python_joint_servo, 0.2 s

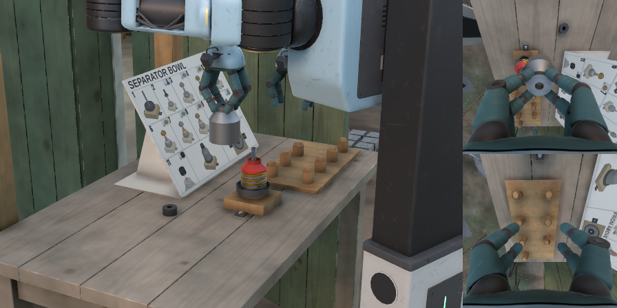R joints 93 50 -105 113 87 -78 38, 430 -177 179, -1 0 -100, 91 41 0, 60, tips 19 -38 131, 19 38 131, -19 38 131, -19 -38 131. L joints 92 36 -95 119 -91 86 107, 378 75 225, 0 0 -100, 91 41 1, 14, tips 19 14 131, 19 -16 131, -19 -16 131, -19 15 130. Torso joints 806. Base. Camera -805 993 640, 74 -59 -33, -62 -78 0
right.servo_j([1.624, 0.872, -1.827, 1.968, 1.523, -1.357, 0.671])
right.gripper.move(0.060)
right.move_thumb(0.019, -0.038, 0.131)
right.move_index(0.019, 0.038, 0.131)
right.move_middle(-0.019, 0.038, 0.131)
right.move_ring(-0.019, -0.038, 0.131)
left.servo_j([1.611, 0.622, -1.662, 2.073, -1.582, 1.499, 1.873])
left.gripper.move(0.014)
left.move_thumb(0.019, 0.014, 0.131)
left.move_index(0.019, -0.016, 0.131)
left.move_middle(-0.019, -0.016, 0.131)
left.move_ring(-0.019, 0.015, 0.130)
torso.move(0.806)
base.move(0.000, 0.000, 0.000)

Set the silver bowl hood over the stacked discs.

right.servo_j([1.627, 0.872, -1.827, 1.964, 1.522, -1.362, 0.667])
right.gripper.move(0.061)
right.move_thumb(0.019, -0.039, 0.131)
right.move_index(0.019, 0.039, 0.131)
left.servo_j([1.580, 0.464, -1.673, 2.078, -1.616, 1.480, 2.037])
left.gripper.move(0.000)
left.move_thumb(0.018, 0.000, 0.125)
left.move_index(0.020, 0.006, 0.120)
left.move_middle(-0.019, 0.006, 0.121)
left.move_ring(-0.018, -0.005, 0.121)
